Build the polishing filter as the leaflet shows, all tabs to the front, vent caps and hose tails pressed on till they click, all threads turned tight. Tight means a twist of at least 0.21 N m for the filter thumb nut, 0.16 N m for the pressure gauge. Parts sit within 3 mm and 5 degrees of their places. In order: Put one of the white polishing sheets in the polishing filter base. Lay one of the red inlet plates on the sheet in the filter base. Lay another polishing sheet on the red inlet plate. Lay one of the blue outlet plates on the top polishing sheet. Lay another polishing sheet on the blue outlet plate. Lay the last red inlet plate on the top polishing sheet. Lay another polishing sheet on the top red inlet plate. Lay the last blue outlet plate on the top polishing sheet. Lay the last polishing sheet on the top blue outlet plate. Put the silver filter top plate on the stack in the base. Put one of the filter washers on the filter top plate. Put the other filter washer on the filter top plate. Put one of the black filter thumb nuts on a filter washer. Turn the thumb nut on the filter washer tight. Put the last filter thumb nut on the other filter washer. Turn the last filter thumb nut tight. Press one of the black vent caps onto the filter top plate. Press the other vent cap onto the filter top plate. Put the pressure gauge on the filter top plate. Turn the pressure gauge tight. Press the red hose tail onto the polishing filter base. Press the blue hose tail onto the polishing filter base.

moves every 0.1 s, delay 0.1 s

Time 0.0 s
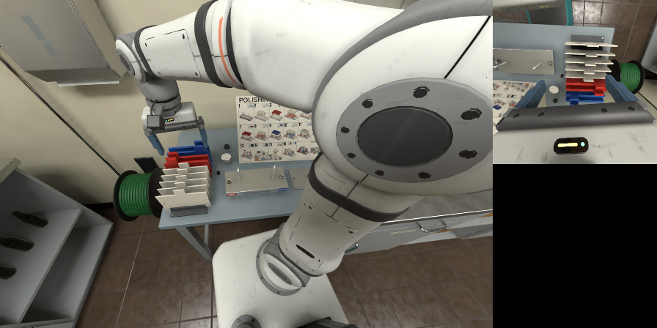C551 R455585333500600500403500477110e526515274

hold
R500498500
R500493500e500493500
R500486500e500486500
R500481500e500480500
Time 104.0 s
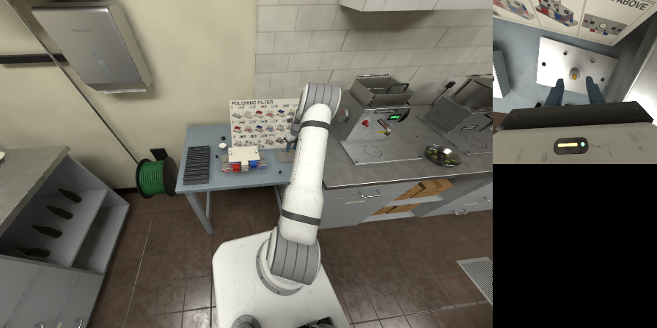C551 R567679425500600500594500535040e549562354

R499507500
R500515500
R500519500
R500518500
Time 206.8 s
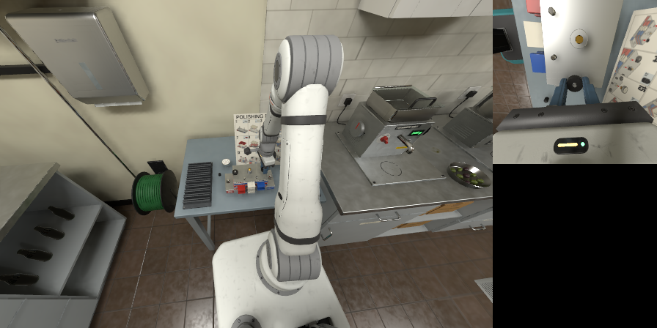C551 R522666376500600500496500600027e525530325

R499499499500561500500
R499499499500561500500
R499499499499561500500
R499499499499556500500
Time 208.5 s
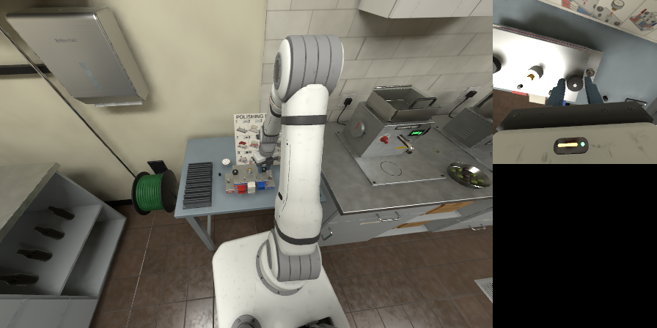C551 R522666376500600500586500550035e525530325

R500500500500439500500
R500500500500439501500
R500500500500439501500
R500500500500439500500
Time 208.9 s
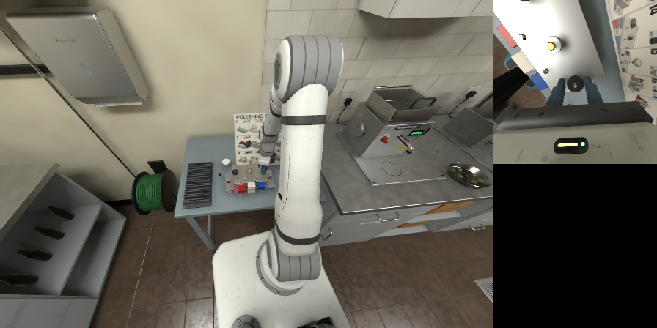C551 R521666376499600500504500600035e525530326

R500500500500439500500
R500499499500440500500
R500499500500440500500
R500500500500439500500
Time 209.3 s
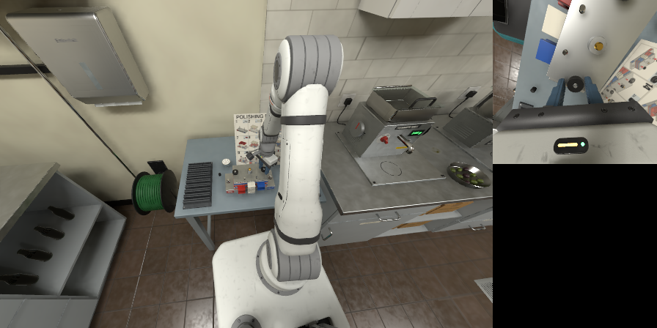C551 R521666376500600500425500566035e525530325

R500500500499439500500
R500500500499439500500
R500500500500439501500
R500500500500439501500
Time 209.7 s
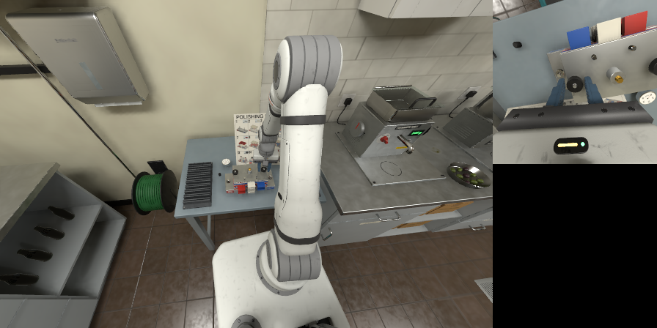C551 R521666376500600500402500482035e525530326

R501499500500440500500
R500500500500440500500
R500500500500439500500
R500500500500439501500
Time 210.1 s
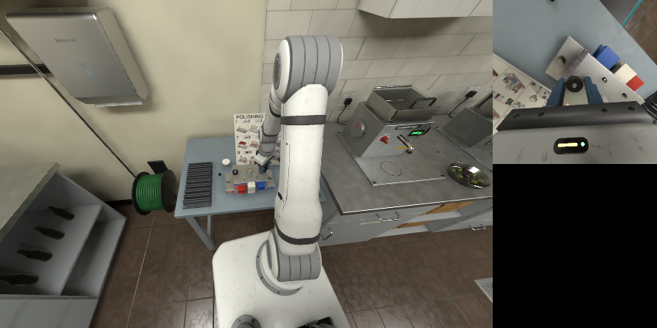C551 R522666376500600500453500412035e525530326

R500499500500439501500
R500500500500439500500
R500500500500439500500
R500500500500440500500
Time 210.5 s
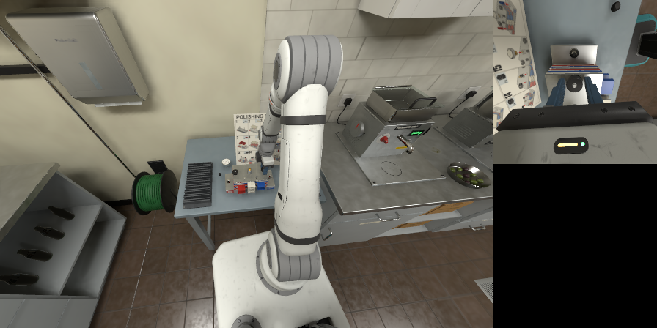C551 R521666376500600500529500404035e525530326

R500499500500440501500
R500499499500439501500
R500500500500443501465
R500500500500464500500
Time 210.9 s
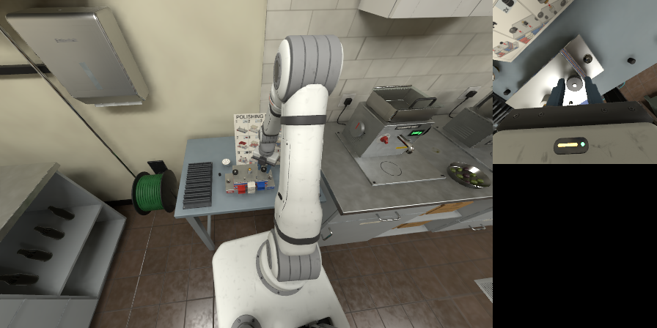C551 R521666376500600500593500462035e525530325

hold
R500500500501498500500
R500500500501504500500
R500500500500525500500
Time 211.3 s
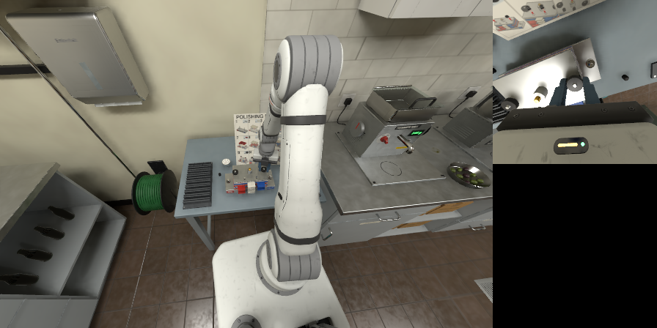C551 R521666376500600500598500482028e525530326

R500500500500548500500
R500500499500559500500
R500500499500560500500
R501500499500560500500
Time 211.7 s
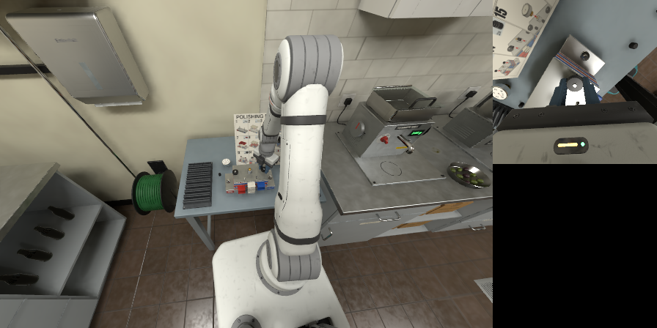C551 R521666376500600500556500417028e525530325

R501500499500561499500
R501500499500561499500
R501500499499561500500
R501500499499561500500
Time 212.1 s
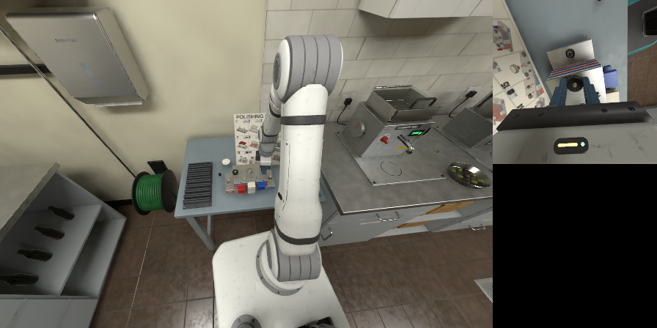C551 R521666376500600500470500404028e525530325

R501500499499561500500
R501500498499561500500
R501500498499561500500
R501500498499560500500
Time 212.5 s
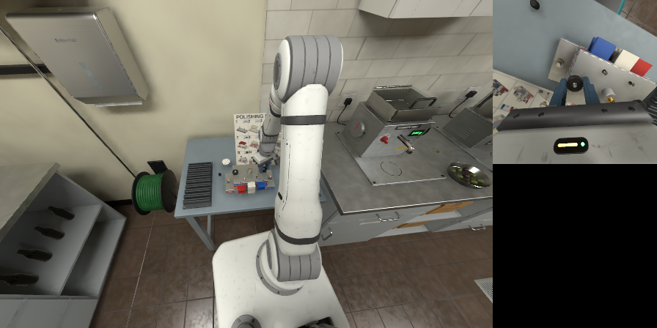C551 R522666377500600500407500464028e525530325

R500500498499560500500
R500500498499561500500
R500500498499561500500
R500500498499561500500
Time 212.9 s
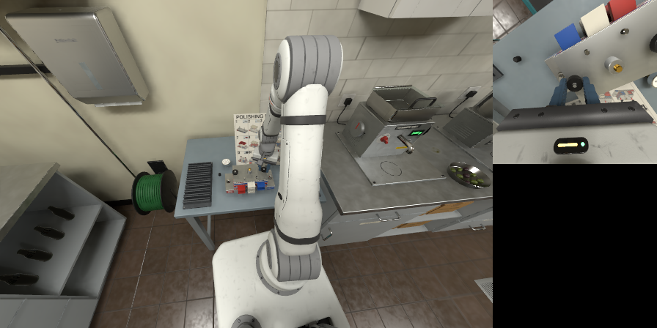C551 R522666377500600500413500550028e525530325

R500500498499561500500
R500500498499561500500
R499500498500561500500
R499500498500561500500
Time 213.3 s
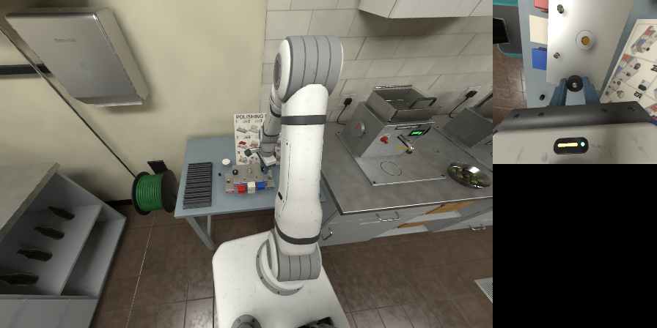C551 R522666376500600500474500597028e525530326

R499500499499561500500
R499500499499561500500
R499500499499560500500
R499500499499560500500
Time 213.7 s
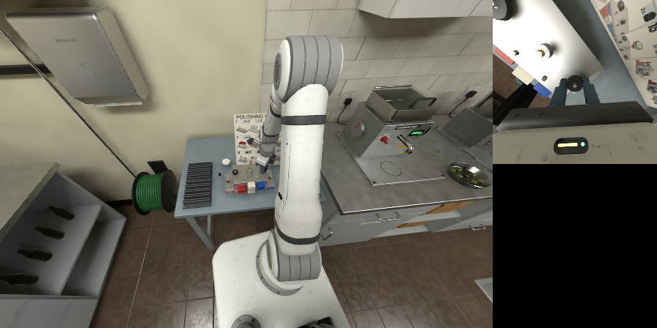C551 R522667376500600501559500580028e525530326

R500500499499557500500
R500500499499536500500
R500500499499514500500
hold
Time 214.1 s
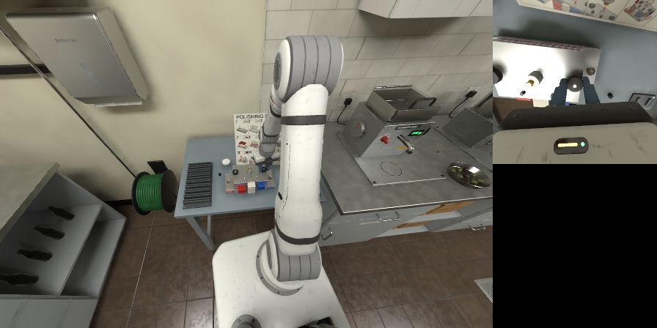C551 R522667376500600500596500528028e525530325

R500500499500500500500
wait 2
R500500499500500500510
R500500499500500500507
hold
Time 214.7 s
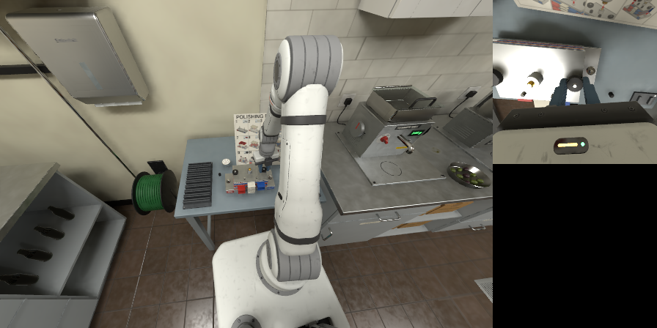C551 R522667376500600500596500527032e525530325

hold
R500499501500496500500
R500499501500475500500
R500500500500453500500
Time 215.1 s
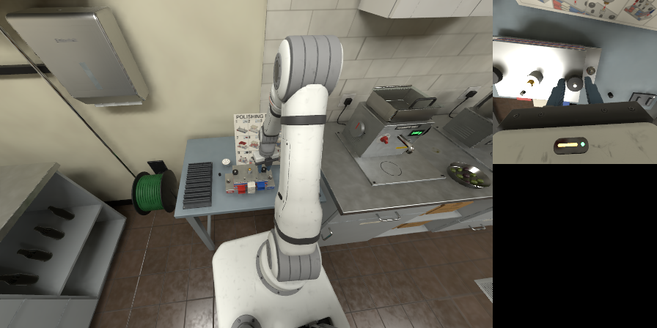C551 R522666376500600500591500541035e525530326

R500500500500442500500
R500500500500440501500
R500500500500440501500
R500500500500440500500
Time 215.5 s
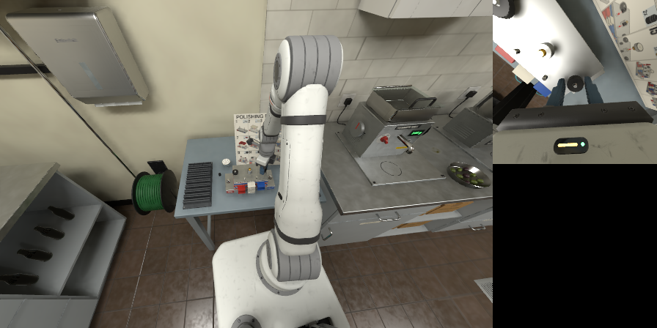C551 R521667376499600500538500593035e525530326

R500500500500440500500
R500500500500440500500
R500500500500441500500
R500499499500441500500
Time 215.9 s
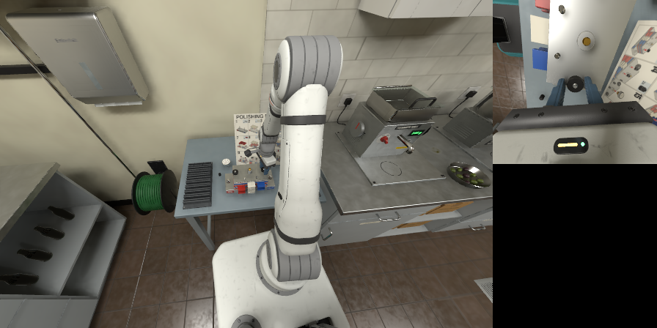C551 R521667376500600500443500582035e524530326

R500499499500440501500
R500500500499440501500
R500500500500440500500
R500500500500440500500
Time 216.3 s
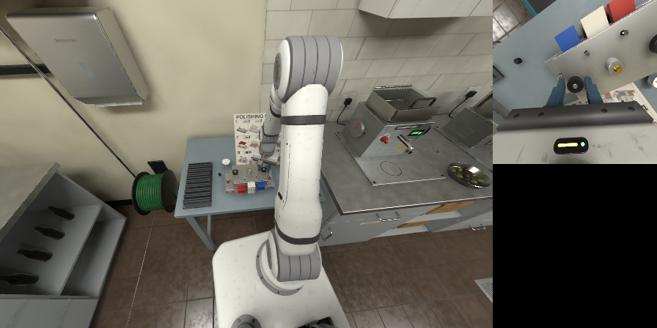C551 R521667376500600500400500508035e525530326

R500500500500440500500
R501500500500440500500
R500500500500440500500
R500499500500440500500
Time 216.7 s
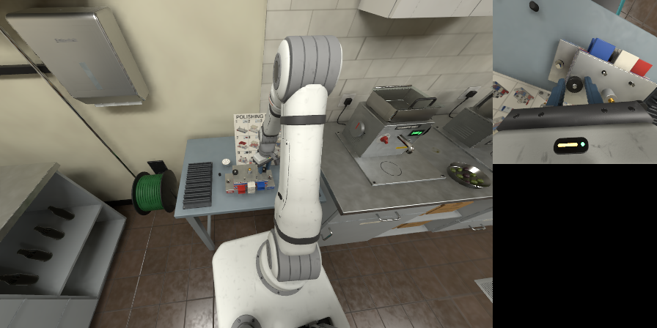C551 R522667376500600500423500436035e525530326

R500499500500440501500
R500500500500440501500
R500500500500441500500
R500500500500440500500
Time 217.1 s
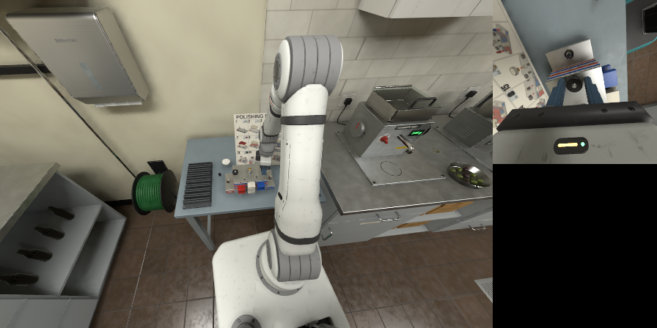C551 R521667376500600500501500400035e525530326

R500500500500440500500
R500500500500440501500
R500500500500440501500
R500500500500444500465
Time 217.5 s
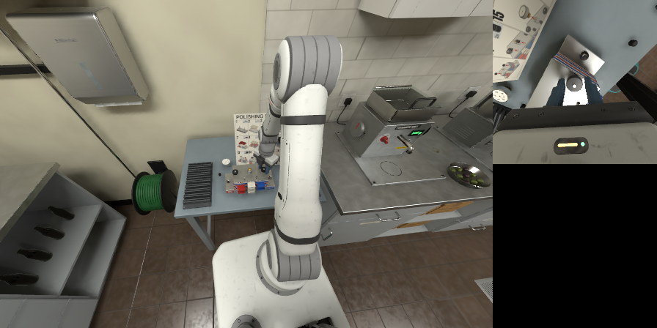C551 R521667376500600500578500437035e525530326

R500500500500465500500
R500499500500487500500
hold
R500499500500504500500
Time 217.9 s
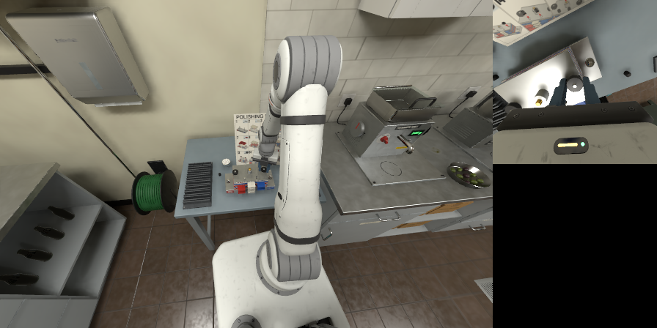C551 R521667376500600500597500475029e525530326

R500499500500524500500
R500500500500545500500
R500500499500555500500
R501500499500557500500
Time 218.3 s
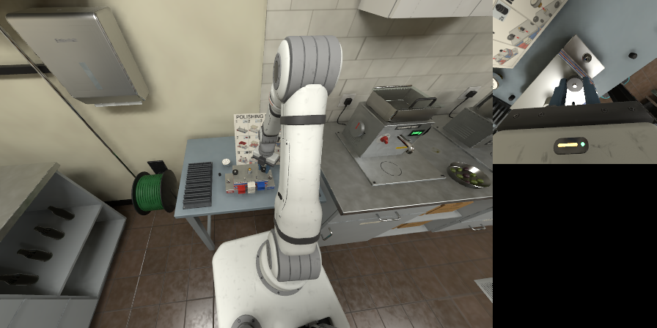C551 R521667376500600500570500428029e525530326

R501500499500558499500
R501500499500558499500
R501500499500558499500
R501500499500557499500
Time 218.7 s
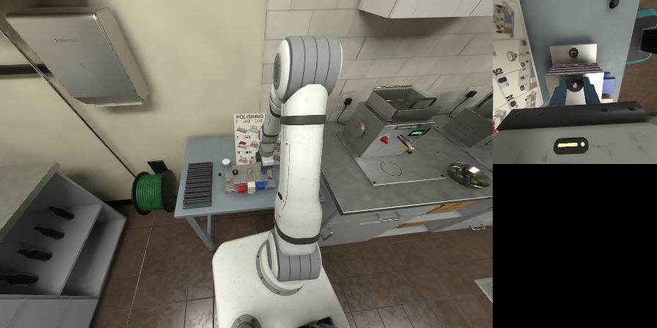C551 R521667376500600500492500400029e525530326

R501500499500557499500
R501500499500558499500
R501500498500558499500
R501500498499558499500
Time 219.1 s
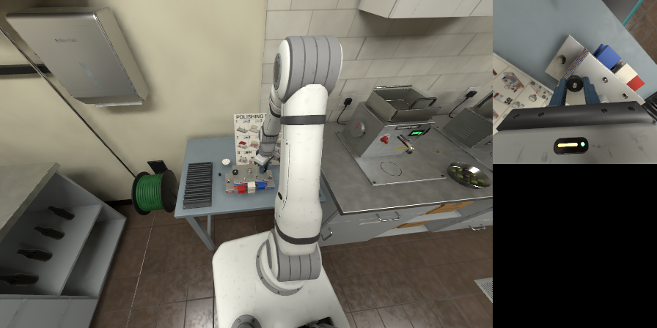C551 R521667377500600500420500440029e525530326

R501500498499558499500
R500500498499558499500
R500500498500558499500
R500500498500555500500
